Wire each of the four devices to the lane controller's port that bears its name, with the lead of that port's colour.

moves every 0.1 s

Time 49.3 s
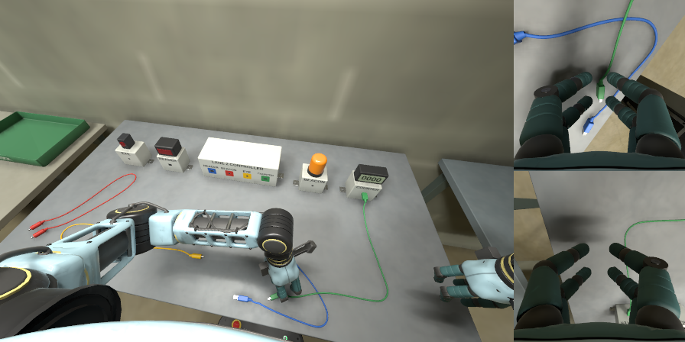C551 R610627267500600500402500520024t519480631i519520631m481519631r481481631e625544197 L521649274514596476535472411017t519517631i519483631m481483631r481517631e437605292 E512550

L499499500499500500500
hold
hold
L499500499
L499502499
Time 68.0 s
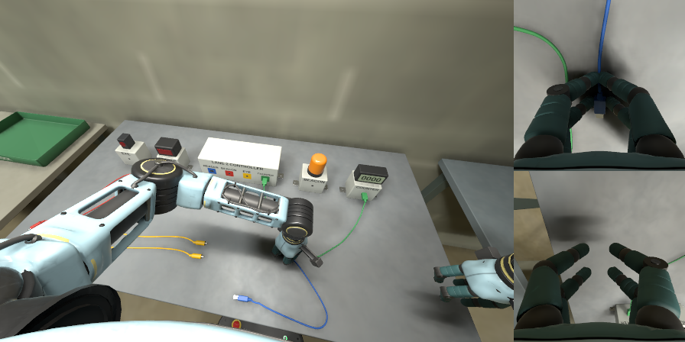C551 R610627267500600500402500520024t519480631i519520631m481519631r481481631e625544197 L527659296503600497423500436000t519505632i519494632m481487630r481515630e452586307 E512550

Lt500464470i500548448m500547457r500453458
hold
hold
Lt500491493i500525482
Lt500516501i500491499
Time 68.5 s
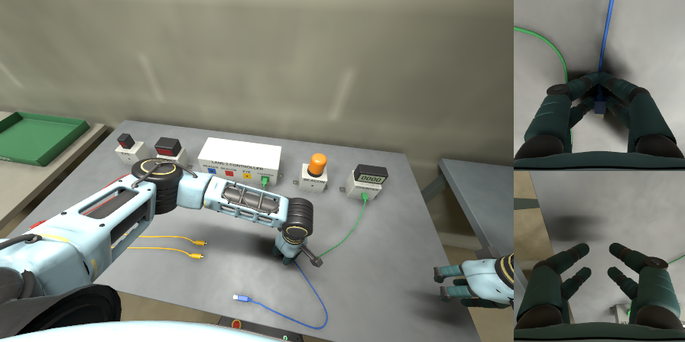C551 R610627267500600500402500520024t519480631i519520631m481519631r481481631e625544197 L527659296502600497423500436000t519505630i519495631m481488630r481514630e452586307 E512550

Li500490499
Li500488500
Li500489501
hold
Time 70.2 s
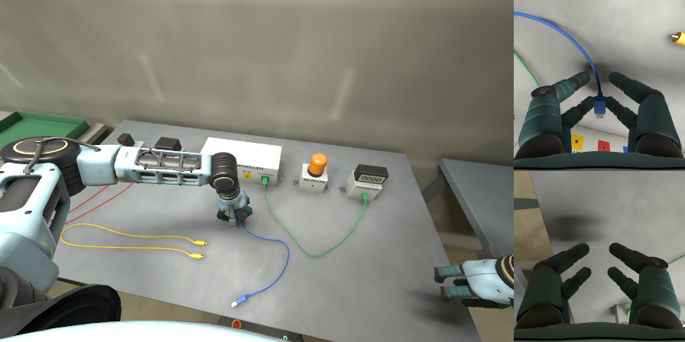C551 R610627267500600500402500520024t519480631i519520631m481519631r481481631e625544197 L483646325505600504401505489022t519519631i519481631m481488630r481514630e413569304 E512550

L419502557503525499500
L423505559504524498500
L435509556504520499500e482495486
L450512549503515499500e494498495
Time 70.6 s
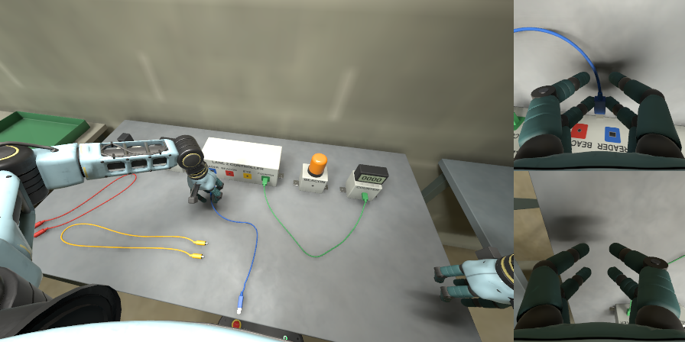C551 R611627267500600500402500520024t519480631i519520631m481519631r481481631e626544197 L464647340508600505401507511022t519519631i519481631m481488630r481514630e401566296 E512550

L469510534502509500500
hold
hold
hold
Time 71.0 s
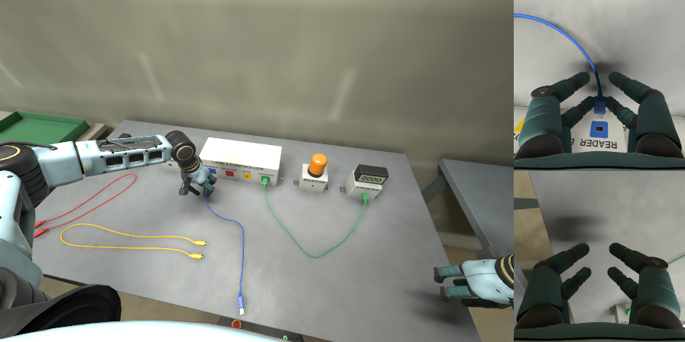C551 R610627267500600500402500520024t519480631i519520631m481519631r481481631e626544197 L456650349508600505402507518022t519519631i519481631m481488630r481514630e401566296 E512550

hold
hold
L502498509501500501500
L504498518502500501500
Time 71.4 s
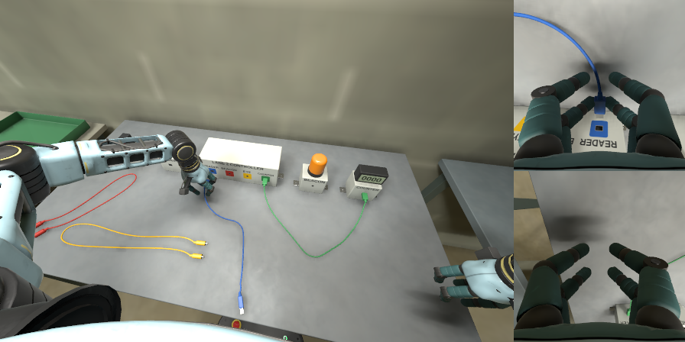C551 R610627267500600500402500520024t519480631i519520631m481519631r481481631e626544197 L456650350508600506402507518022t519519631i519481631m481488630r481514630e401566296 E512550

L505498523
L505499520
L504501515
L502501509
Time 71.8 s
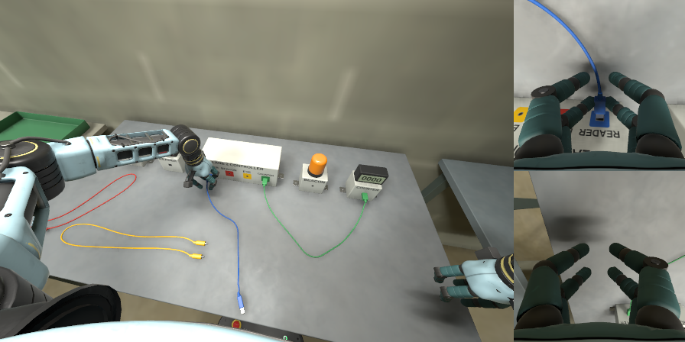C551 R610628267500600500402500520024t519480631i519520631m481519631r481481631e625544197 L457650356507600507402506519022t519519631i519481631m481488630r481514630e405567299 E512550

L500501505
L498501503
L500501502
L501501501
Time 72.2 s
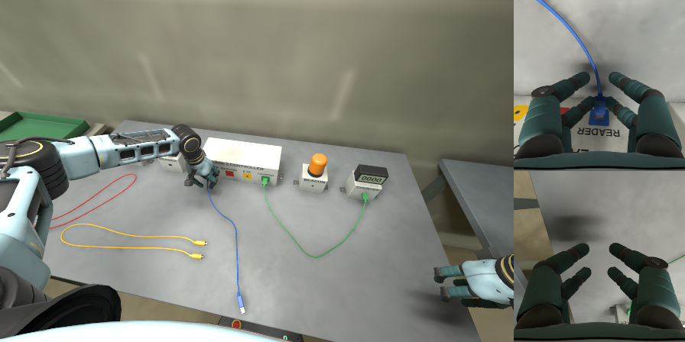C551 R610627267500600500402500520024t519480631i519520631m481519631r481481631e626544197 L457651358507599507402506519022t519519631i519481631m481488630r481514630e407567300 E512550

hold
L500500500
L499499501
L500499503
L500499504
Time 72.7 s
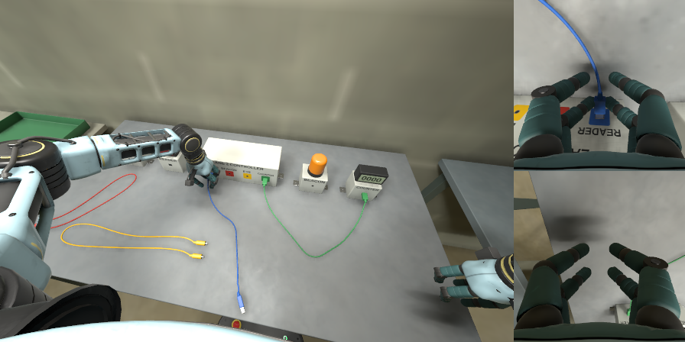C551 R610627267500600500402500520024t519480631i519520631m481519631r481481631e626544197 L458651358507599507402506519022t519519631i519481631m481488630r481514630e407567300 E512550

L501499505
L501499505
L501499506
L501499507
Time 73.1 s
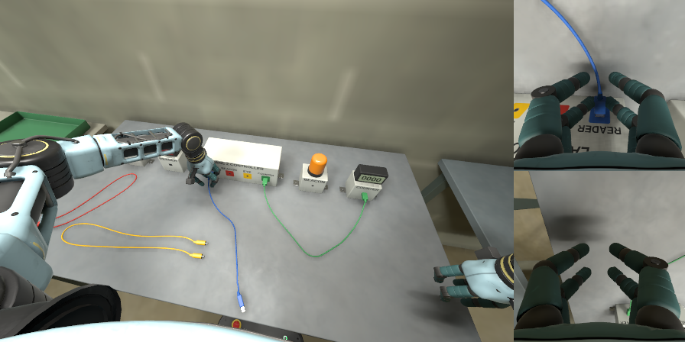C551 R610627267500600500402500520024t519480631i519520631m481519631r481481631e626545198 L458651360507599507402506519022t519519631i519481631m481488630r481514630e408568302 E512550

L501499507
L501499507
L501499508
L501500509
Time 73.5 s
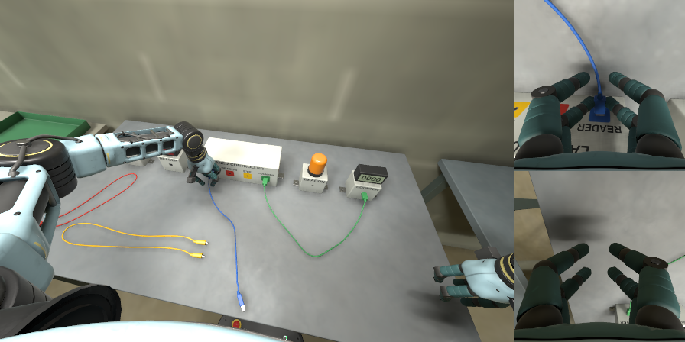C551 R611627267500600500402500520024t519480631i519520631m481519631r481481631e626545199 L458651361507600507402506519022t519519631i519481631m481488630r481514630e409568303 E512550

L501500511
L501500512501500500500
L501500511
L501499509
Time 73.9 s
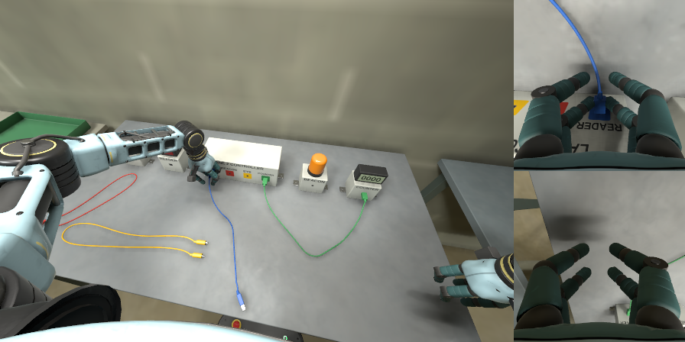C551 R611627267500600500402500520024t519480631i519520631m481519631r481481631e626545198 L458651362507600506402506519022t519519631i519481631m481488630r481514630e410568303 E512550

hold
hold
hold
L500500502
L499500497
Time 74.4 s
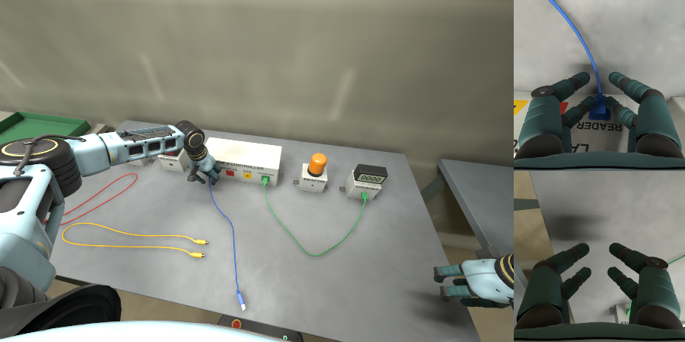C551 R611627268500600500402500520024t519480631i519520631m481519631r481481631e626545199 L458651363507600507402506519022t519519631i519481631m481488630r481514630e411568304 E512550

L499500496
hold
hold
hold
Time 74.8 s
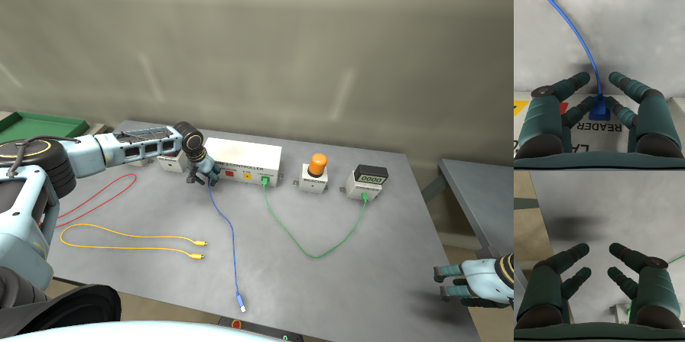C551 R610628267500600500402500520024t519480631i519520631m481519631r481481631e626545197 L458651360507599507402506519022t519519631i519481631m481488630r481514630e409568301 E512550

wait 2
Lm500539471r500461472
Lm500515493r500485493
L499499499t500501500i500499500m500499500r500501500
Li500499500m500498500r500502500
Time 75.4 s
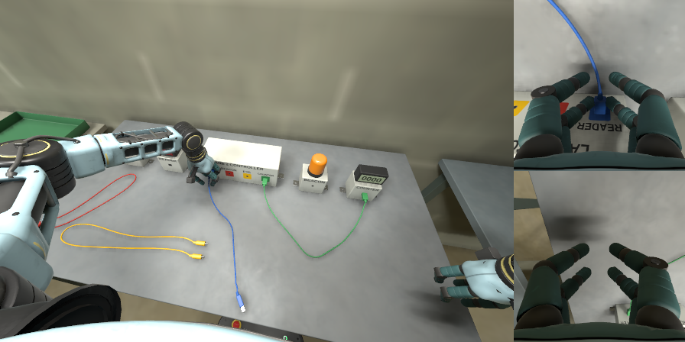C551 R610627267500600500402500520024t519480631i519520631m481519631r481481631e625544197 L458650360507599508402506519023t519520631i519480631m481486630r481516630e408568301 E512550

L499499499t500501500i500501500
L500496497i500501500
L502486486500501500500
L505475472500505500500r500499500e482485490
L511470453499519499500e476482485
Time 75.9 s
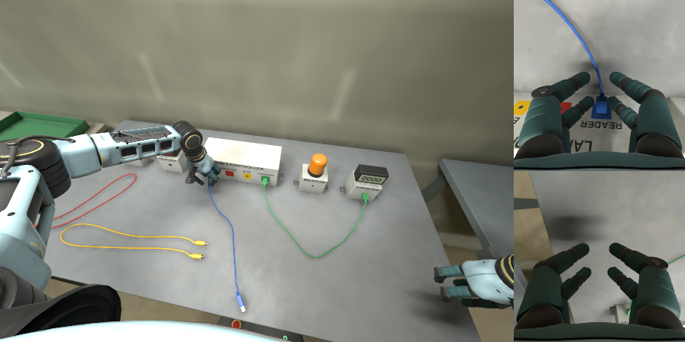C551 R610627267500600500402500520024t519480631i519520631m481519631r481481631e625544197 L458649359507599507402506519023t519520632i519481631m481485630r481518631e406566300 E512550

L518472438497535498500m500499500r500498499
L523478429495547497500m500496500r500501500
L526484425494553497500m500496501r500502501
L528490425494556498500i500499500m500496501r500503501
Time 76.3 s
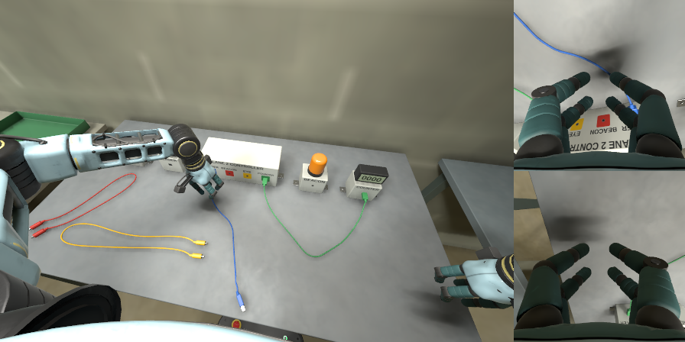C551 R610627267500600500402500520024t519480631i519520631m481519631r481481631e625544197 L464640341510599502414508550023t519520632i519481631m481484630r481517630e400562295 E512550

L530494426493557499500t500499500
L530497426493557499500
L531500427493557500500e516503514
L530502429493557501500e524502520
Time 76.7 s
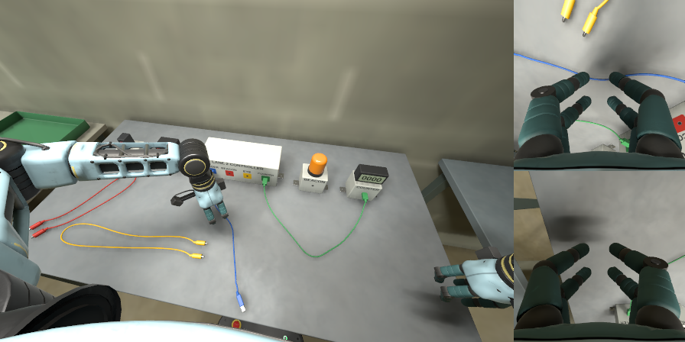C551 R610627267500600500402500520024t519480631i519520631m481519631r481481631e626544197 L474638316508599489463514592023t519520631i519480631m481481631r481519631e401563296 E512550

L530504431494557502500
L529506433494557503500
L528508435494557503500
L528510438495557504500
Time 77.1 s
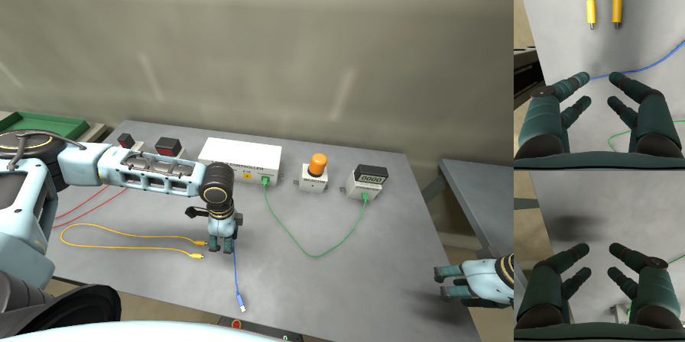C551 R610627267500600500402500520024t519480631i519520631m481519631r481481631e626544197 L482640298498598482513518597023t519519631i519480631m481481631r481519631e412565304 E512550

L526512441496556504500
L524515446497556505500
L521517452497555505500e572514515
L516517463498549505500
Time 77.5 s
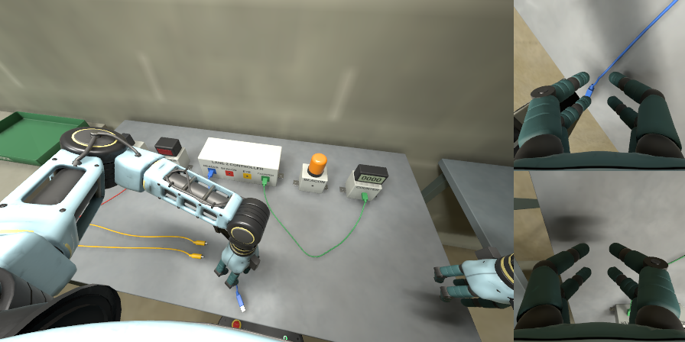C551 R610627267500600500402500520024t519480631i519520631m481519631r481481631e625544197 L491645279480597485570525567023t519519631i519480631m481481631r481519631e432570311 E512550

L510516475499541504500
L505512486500527502500
L501507493500515501500
hold
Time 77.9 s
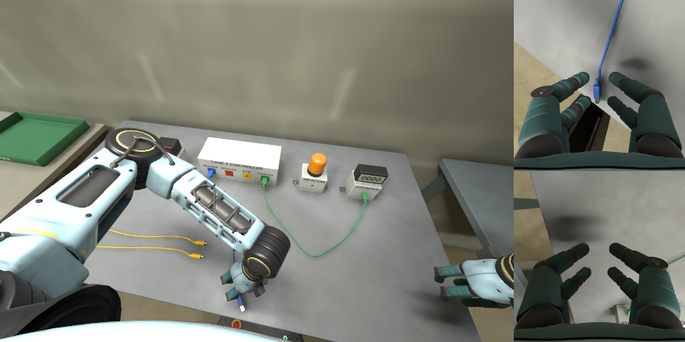C551 R610627267500600500402500520024t519480631i519520631m481519631r481481631e625544197 L493648273472596492587528540023t519519631i519480631m481481631r481519631e445572312 E512550

hold
L499500499
hold
L499501499t500499500i500501500m500501500
L498507499499497500500t500494498i500508498m500508498r500492498
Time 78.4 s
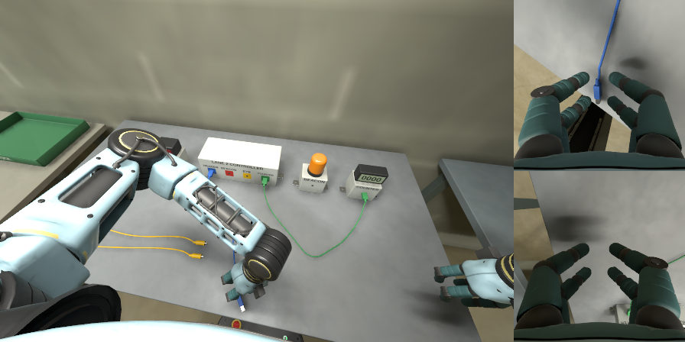C551 R610627267500600500402500520024t519480631i519520631m481519631r481481631e625544197 L493649273472596493588529537023t519519631i519480631m481481631r481519631e445572312 E512550

L498514498499494501500t500498500i500503500m500502500r500497500
L498518499500494500500t500493498i500509497m500510497r500490497
L498518499t500501501i500499501m500498501r500501501
L499516499500498500500m500498501
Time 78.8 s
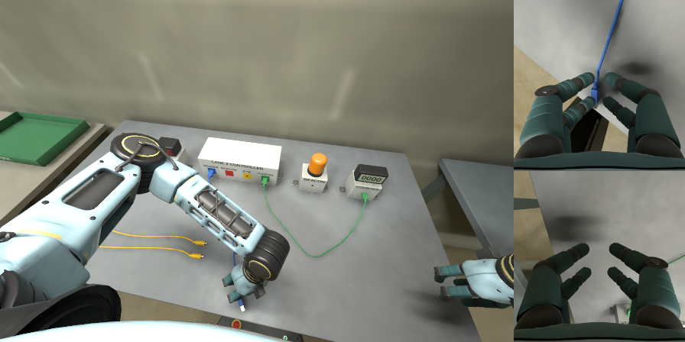C551 R610627267500600500402500520024t519480631i519520631m481519631r481481631e625544197 L493653273472596491586529541011t519514630i519487630m481488630r481513630e445575311 E512550

L499513499499500502500t500503501
L497509498
L495505497
L491505496r500501500
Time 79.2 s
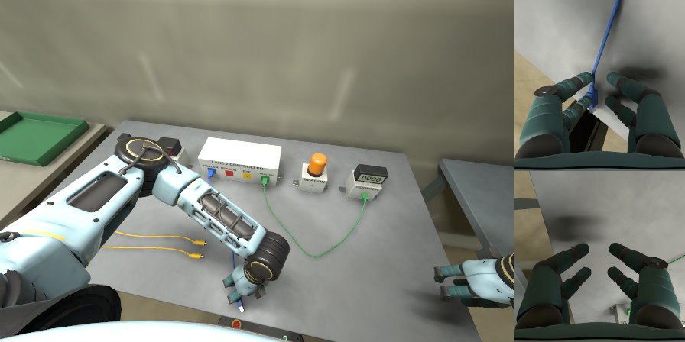C551 R610627267500600500402500520024t519480631i519520631m481519631r481481631e625544197 L493656273470595490586531541017t519517631i519484631m481482631r481516631e446576311 E512550

L490504495501500499500
L489503495502500497500
L489503495503500494500m500503500
L489503495505500490500
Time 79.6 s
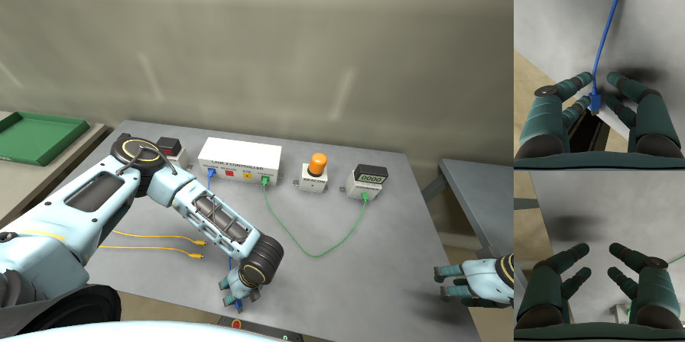C551 R610627267500600500402500520024t519480631i519520631m481519631r481481631e625544197 L490657271472595491586529541017t519517631i519484631m481480632r481517631e443576311 E512550

L490502495506500487500m500505499
L491502495507499485500m500502500
L492503496508499484500
L494503496508500485500m500501500
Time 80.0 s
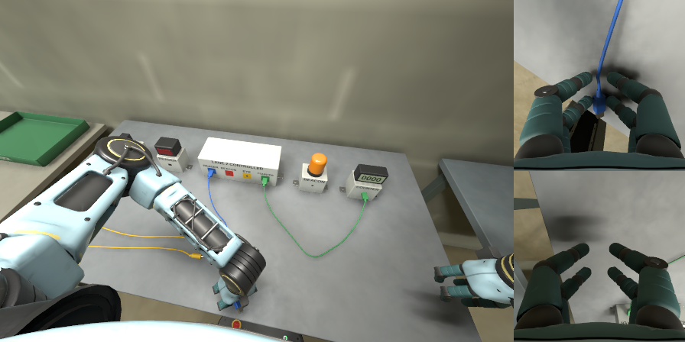C551 R610627267500600500402500520024t519480631i519520631m481519631r481481631e625544197 L488658270486599497589514543017t519517631i519484631m481483632r481517631e436575310 E512550

L496503497507500486500
hold
Lm500501499
L499501499501500498500
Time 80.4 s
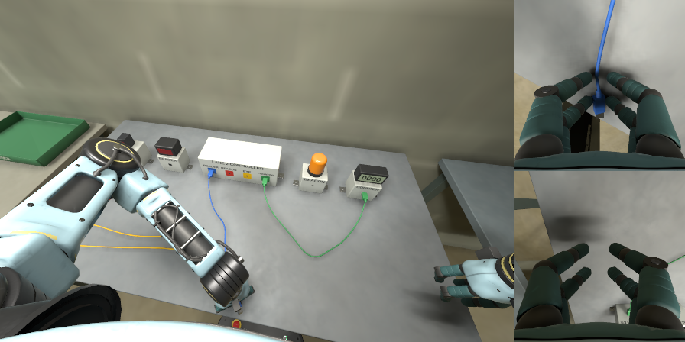C551 R610627267500600500402500520024t519480631i519520631m481519631r481481631e625544197 L487658270498600503590501543017t519517631i519483631m481483631r481517631e431576309 E512550

Lm500501499
hold
hold
Lt500494500i500505500m500499500
hold
